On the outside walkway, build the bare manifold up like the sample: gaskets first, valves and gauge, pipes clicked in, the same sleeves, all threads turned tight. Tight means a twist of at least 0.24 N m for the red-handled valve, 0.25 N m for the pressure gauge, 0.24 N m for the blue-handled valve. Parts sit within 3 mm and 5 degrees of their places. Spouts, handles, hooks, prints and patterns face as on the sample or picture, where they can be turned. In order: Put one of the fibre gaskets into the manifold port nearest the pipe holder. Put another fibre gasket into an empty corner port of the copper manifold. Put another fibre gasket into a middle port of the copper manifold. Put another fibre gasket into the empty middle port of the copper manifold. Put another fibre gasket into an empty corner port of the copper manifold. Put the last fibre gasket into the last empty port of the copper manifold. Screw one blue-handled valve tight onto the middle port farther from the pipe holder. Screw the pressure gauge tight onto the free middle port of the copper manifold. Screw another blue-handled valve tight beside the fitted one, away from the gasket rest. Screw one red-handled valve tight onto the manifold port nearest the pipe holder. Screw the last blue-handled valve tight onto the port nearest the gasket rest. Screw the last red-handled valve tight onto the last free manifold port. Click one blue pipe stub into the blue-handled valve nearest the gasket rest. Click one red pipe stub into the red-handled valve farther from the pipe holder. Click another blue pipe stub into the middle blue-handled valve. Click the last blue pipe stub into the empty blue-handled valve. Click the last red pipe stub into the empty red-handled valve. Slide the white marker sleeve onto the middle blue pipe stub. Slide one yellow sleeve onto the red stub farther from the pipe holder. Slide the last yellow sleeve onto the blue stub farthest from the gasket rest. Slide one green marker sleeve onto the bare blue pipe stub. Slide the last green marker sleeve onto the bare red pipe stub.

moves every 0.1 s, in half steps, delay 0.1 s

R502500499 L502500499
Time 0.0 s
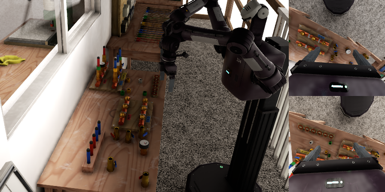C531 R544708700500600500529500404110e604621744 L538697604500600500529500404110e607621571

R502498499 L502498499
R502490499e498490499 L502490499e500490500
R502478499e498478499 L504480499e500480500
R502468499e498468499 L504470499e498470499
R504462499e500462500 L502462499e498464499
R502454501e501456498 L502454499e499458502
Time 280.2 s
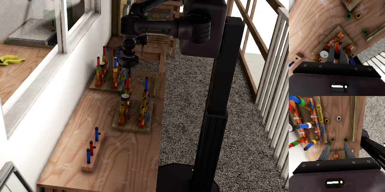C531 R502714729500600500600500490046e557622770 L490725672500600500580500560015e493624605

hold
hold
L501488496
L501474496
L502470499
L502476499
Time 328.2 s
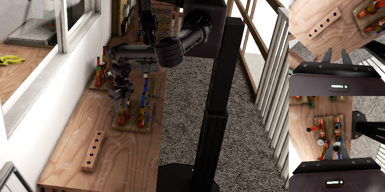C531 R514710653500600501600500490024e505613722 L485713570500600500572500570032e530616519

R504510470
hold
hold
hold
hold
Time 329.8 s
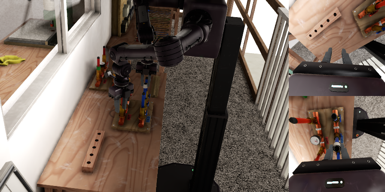C531 R515724648500600500600500490024e503622713 L485714570500600500572500570032e529615519

R501572502e502534486
R501562502
R504546501
R504524501
hold
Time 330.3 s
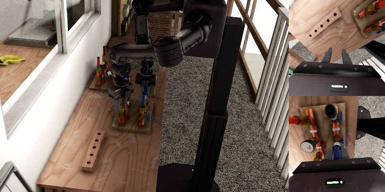C531 R515740648500600500600500490024e504631710 L485714570500600500572500570032e529615519

R501502502
hold
R501502502500500500515
hold
hold
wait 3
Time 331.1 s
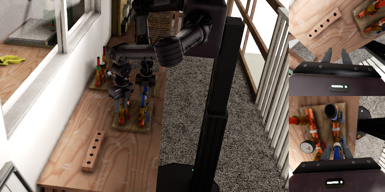C531 R515741648500600500600500490038e504632709 L485714570500600500572500570032e529615519

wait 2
R502464501
R502428501
R501408502
R502406509500496500500e498440522
R494426540500478500500e507436543
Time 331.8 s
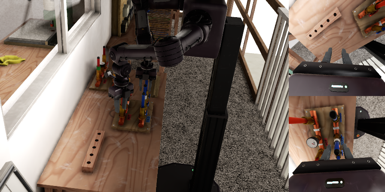C531 R515727648500600500600500490038e503625712 L485714570500600500572500570032e529615519

R484454574500462500500
R478478596500460500500
R476494603500462500500
R476504603500466500500
R477508601502468501500e550480576
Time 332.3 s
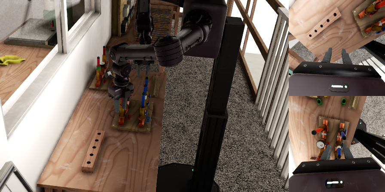C531 R510716667500600499598500520038e510612732 L485714570500600500572500570032e529615519

R477512600502468501500e552482568
R476514599500468500500e560500570
R477516600500470500500e566518570
R479520602500470500500e570528564
R477522601500468500500e565526553
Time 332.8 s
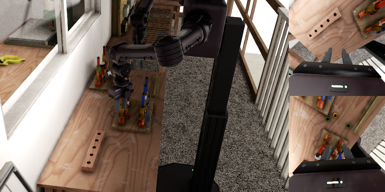C531 R503719694500600500588500547038e526611753 L485714570500600500572500570032e529615519

R477524600502470501500e557524542
R477526595502470501500
R477528595499470502500e543516524 Le498500499
R478534596499468502500e538518519
R479538594502468501500e522516510
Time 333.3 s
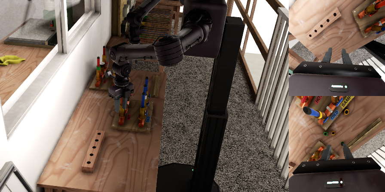C531 R496726721500600500571500570038e541616764 L485714570500600500572500570032e529615519

R478542591502468501500
R479548587500468500500e506522502
R483560580500468500500 Le501500498
R484568568499470502500
R489582542501476502500
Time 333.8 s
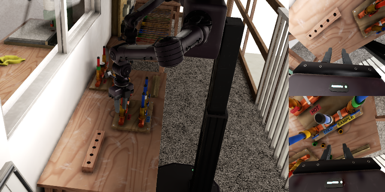C531 R490739746501600500547500588038e544622765 L485714570500600500572500570032e529615519

R499594520502484501500
R499582504
R501564498499498502500
R503536497
hold
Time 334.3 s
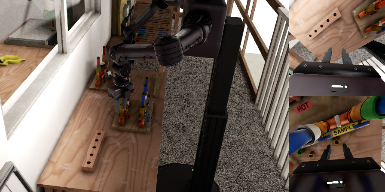C531 R488760752501600500535500594038e535633758 L485714570500600500572500570032e529615519

hold
hold
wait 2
R501500498
hold
hold
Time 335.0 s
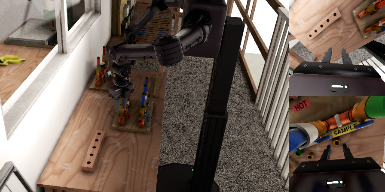C531 R488762752500600500535500594038e535634758 L485714570500600500572500570032e529615519

hold
R502516501
R502534501
R502538499
R501534498
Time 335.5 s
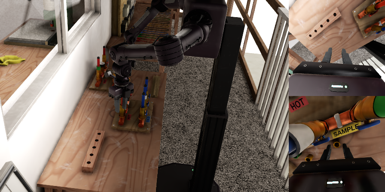C531 R488766752500600500535500594038e534636756 L485714570500600500572500570032e529615519

R501528498
R502522501
R502510501
hold
hold
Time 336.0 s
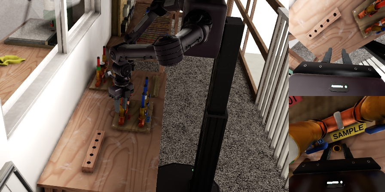C531 R488772752500600500535500594038e532641753 L485714570500600500572500570032e529615519

R502500501500498500482
hold
hold
R501500498
hold
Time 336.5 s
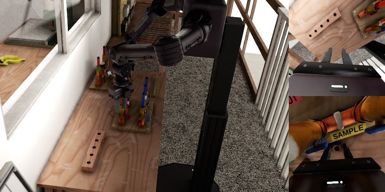C531 R488772752500600500535500594030e532641753 L485714570500600500572500570032e529615519

hold
hold
R502500501500500500496
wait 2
R502500499
R502494499
R502466501
R502432501
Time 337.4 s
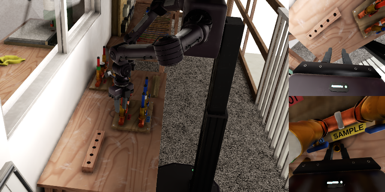C531 R488771751500600500535500594023e532641753 L485714570500600500572500570032e529615519

R502410501
R502402499
R502398492
R502400484
R502408463
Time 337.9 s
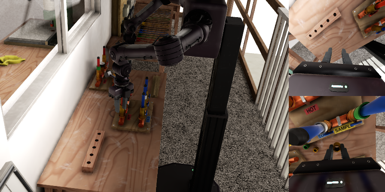C531 R488745751500600500535500594023e541626763 L485714570500600500572500570032e529615519

R503418443e506466508
R503430426 Le500500500
R503440418
R503450410
R504460408
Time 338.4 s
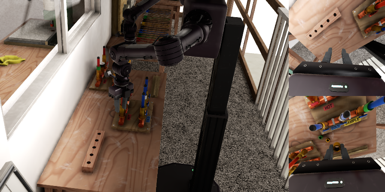C531 R488725733500600500535500594023e543617765 L485714570500600500572500570032e529615519

R503462404
R504468402
R504472402
R504476400
R502478399
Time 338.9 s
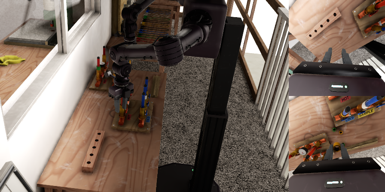C531 R489715706500600500535500594023e533615759 L485714570500600500572500570032e529615519

R503482397500500500500
R504484400
R503488404e443498433
R503494418e454500440
R504498439e467500452
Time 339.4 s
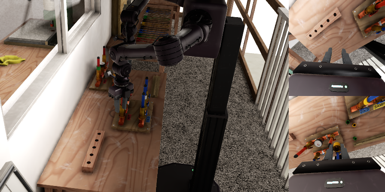C531 R489711679500600500535500594023e517615743 L485713570500600500572500570032e529615519

R504500468e483504477
R501500490e493504494
Re500502500
hold
hold
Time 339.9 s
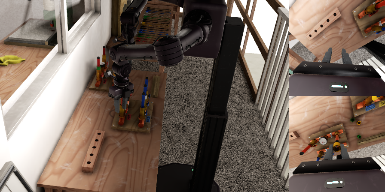C531 R489711673500600500535500594023e512616737 L485714570500600500572500570032e529615519

hold
hold
R503502503
hold
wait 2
R503520503
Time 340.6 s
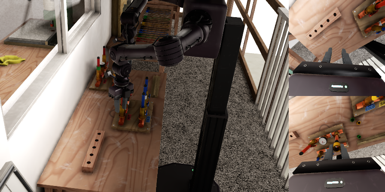C531 R489711673500600500535500594023e512616737 L485714570500600500572500570032e529615519

R503538503
R502540501
R502538501
R502548501
R504562501
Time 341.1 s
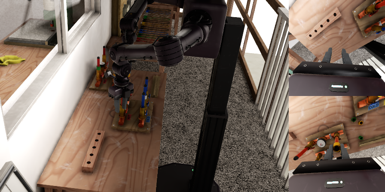C531 R489721673500600500535500594023e512620736 L485714570500600500572500570032e529615519

R502570501
R501572502
R501562502e496530482
R502546501e496520484
R502524501
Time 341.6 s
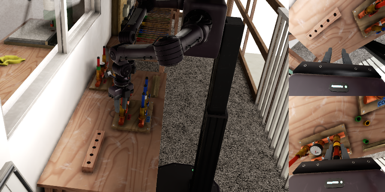C531 R490738673500600500535500594023e511629732 L485714570500600500572500570032e529615519

hold
hold
R502500501500500500515
hold
hold
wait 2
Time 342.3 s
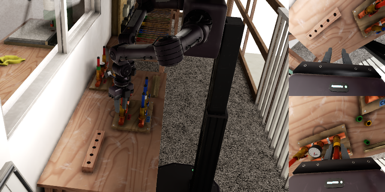C531 R489740673500600500535500594032e511631731 L485714570500600500572500570032e529615519

hold
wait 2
R503466503
R503430503
R500408500
R503406505500498500505
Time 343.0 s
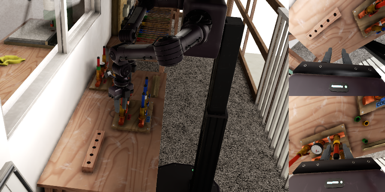C531 R489733673500600500535500594038e511627733 L485714570500600500572500570032e529615519

R504420532500488500500
R504446563500476500500e532456552
R502488583501470498500e539472556
R504524592501470498500
R505548590500474500500
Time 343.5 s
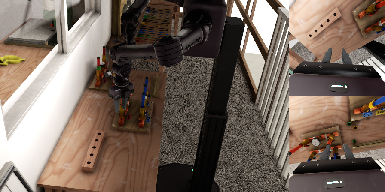C531 R490716684500600500520500598043e518616745 L485714570500600500572500570032e529615519

R504560584500476500500
R503570575500478500500
R503578567500480500500
R503584559501482502500
R503588551501482502500
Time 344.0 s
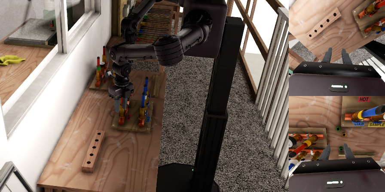C531 R490733706501600500498500600043e527621754 L485714570500600500572500570032e529615519

R502592538499484502500e503548495
R503594528500488500500
R502582515500492500500
R502562507499494502500
R501534502
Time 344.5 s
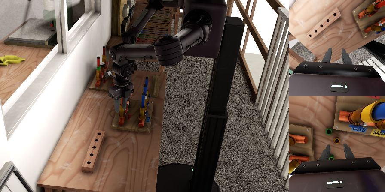C531 R490757716501600500485500599043e527633751 L485714570500600500572500570032e529615519

hold
R502500501
R502500501
R502502501
R504518499
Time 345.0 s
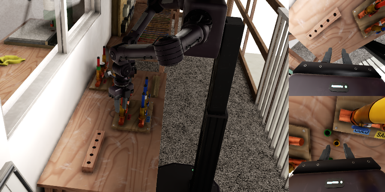C531 R490762716500600500484500599043e527636750 L485714570500600500572500570032e529615519

R506534500
R506538500
R502532499e503532488
R502528501e506530491
R502522501
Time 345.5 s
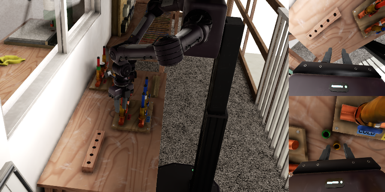C531 R491770716500600500484500599043e526641747 L485714570500600500572500570032e529615519

R502512499
R502504501
hold
R502500501500500500477
hold
hold
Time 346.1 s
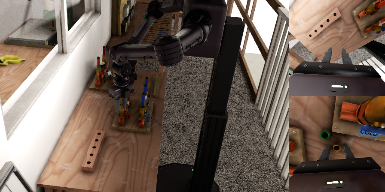C531 R491772716500600500483500599043e527644746 L485714570500600500572500570032e529615519

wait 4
R502500501500500500495
hold
hold
R503464497
R503426490
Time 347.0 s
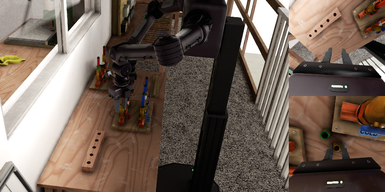C531 R491771716500600500483500599024e527644746 L485714570500600500572500570032e529615519

R506408479500502500500
R512406464
R513408450500502500500
R517414438
R519422429501502498500
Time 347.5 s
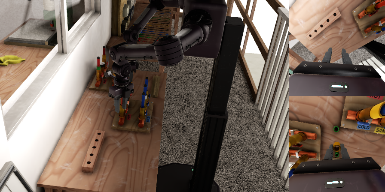C531 R493746707499600500485500599024e529632754 L485714570500600500572500570032e529615519

R521428421501504498500e470478480
R522436417e464482472
R521440413500502500500e460486464
R522446411500502500500e456492455
R524450409e453496444
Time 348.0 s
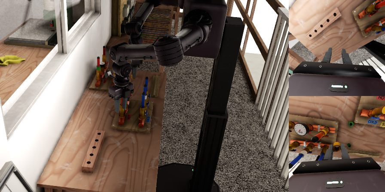C531 R498728684499600500487500599024e522627748 L485714570500600500572500570032e529615519

R525454405500502500500e447482434
R524456403500504500500e443468419
R526462403e446456409
R526466401499504498500e453450405
R526468401e463458399 Le499500502
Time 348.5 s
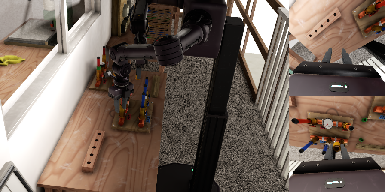C531 R505716658500600500490499599024e508620728 L485714570500600500572500570032e529615519

R526472401500502500500e473476402
R527478400499502502500e481472393
R526486403500504500500e490480398
R521498421498504499500e497500418 Le502504501
R517510443
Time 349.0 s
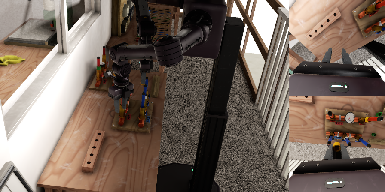C531 R511710631500600501493499600024e501612699 L485714570500600500572500570032e529615519

R508508469498502501500
hold
hold
R501500502500500500500
hold
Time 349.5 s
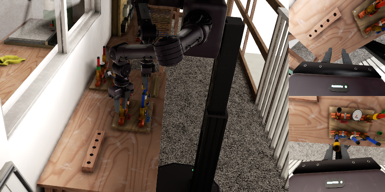C531 R513711625500600500494500600024e501614692 L485714570500600500572500570032e529615519

R501504502
R501520502
R501536502
R502538501
R502538501
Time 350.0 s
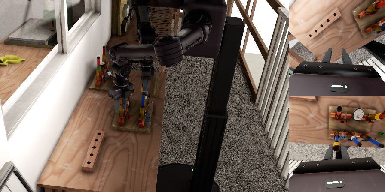C531 R513717625500600500494500600024e501616691 L485714570500600500572500570032e529615519

R502548501
R503562503
R503570503500500500500
R501572502
R502562501e508546492
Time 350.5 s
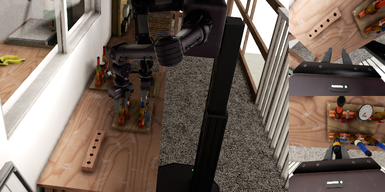C531 R513732625500600500494500600024e502625688 L485714570500600500572500570032e529615519

R502546501e508544502
R501524502e505528505
hold
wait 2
R501500502500500500514
hold
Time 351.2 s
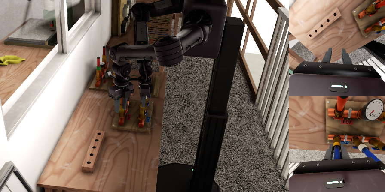C531 R513740625500600500494500600024e504633688 L485714570500600500572500570032e529615519

hold
hold
hold
hold
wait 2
R504466501
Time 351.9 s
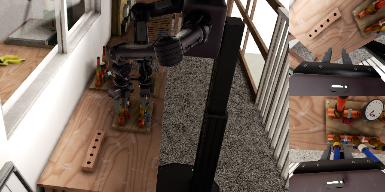C531 R512740625500600500494500600038e504633688 L485714570500600500572500570032e529615519

R504428501
R501406502
R500406508500500500505
R486428538
R471456571
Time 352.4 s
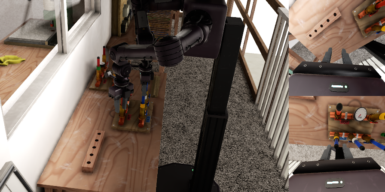C531 R512720626500600500494500600038e502623692 L485714570500600500572500570032e529615519

R467482593
R469500599
R474512603
R483518601e522486587
R491524603e529490586
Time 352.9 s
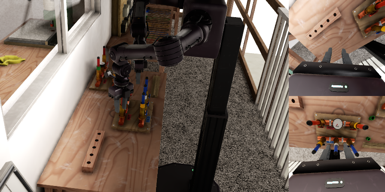C531 R503718652500600500494500600043e503618716 L485714570500600500572500570032e529615519

R498528601
R506534601
R511536598
R518540596
R523546591
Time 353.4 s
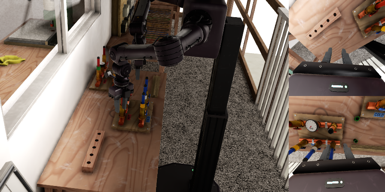C531 R504726679501600500494500600043e513617739 L485714570500600500572500570032e529615519

R529552586e559528566
R532556581e568542564
R535562578e570546554
R535570569e563542542
R534580559e549542526
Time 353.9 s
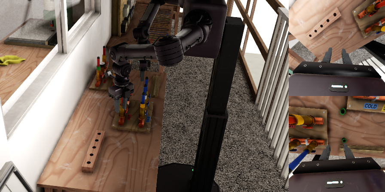C531 R512742701501600500494500600043e530626756 L485713570500600500572500570032e529615519

R529584545e530540510
R519576528e520542501
R510560515e512538495
R505534505
hold
